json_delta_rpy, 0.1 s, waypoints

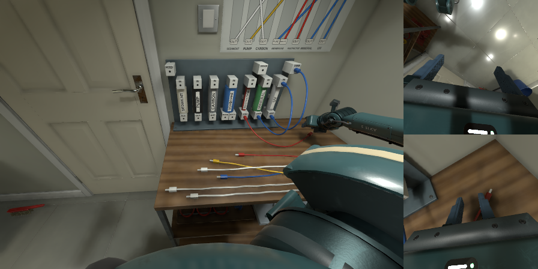R 270 -824 68, 49 -56 -67, -76 -65 -1, 33. L 301 379 210, 0 -1 -100, 1 100 -1, 110. Base. Head -34 38. Camera 101 -48 459, 65 -44 -61, -56 -83 0

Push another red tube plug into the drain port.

{"right": {"position": {"x": -1.1, "y": -1.7, "z": -2.0}}, "left": {"position": {"x": 0.6, "y": 0.1, "z": 0.2}, "rotation": {"roll": 0.2, "pitch": 0.1, "yaw": 0.5}}, "base": {"forward": 0.1, "left": 0.1, "turn_left": 0.0}, "head": {"pan": 0.7, "tilt": -0.3}}
